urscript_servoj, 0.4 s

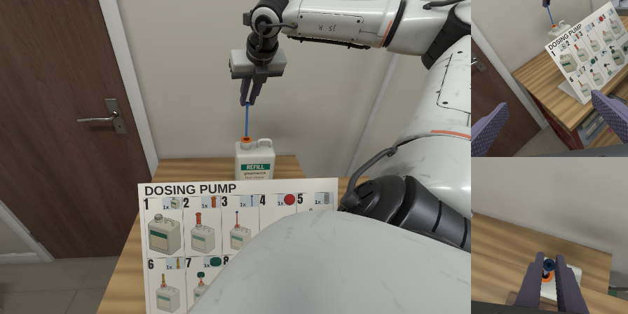R joints 23 116 -16 103 -91 72 54, 415 -618 333, 38 -39 -84, -72 -70 0, 17. L joints 43 38 -5 114 103 -93 141, 426 120 347, 12 -87 -48, -98 -3 -21, 128. Torso joints 375. Head -58 35. Camera 117 -74 560, 43 -69 -58, -85 -53 0
servoj([0.4063, 2.0194, -0.2875, 1.7923, -1.5901, 1.2613, 0.9378]) # right
rq_move(220) # right
servoj([0.7480, 0.6569, -0.0942, 1.9886, 1.8029, -1.6246, 2.4541]) # left
rq_move(0) # left
set_torso([0.375])
set_head([-1.0116, 0.6152])

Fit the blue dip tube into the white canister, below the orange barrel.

servoj([0.4209, 2.0114, -0.3325, 1.8185, -1.6159, 1.2350, 0.9634]) # right
rq_move(226) # right
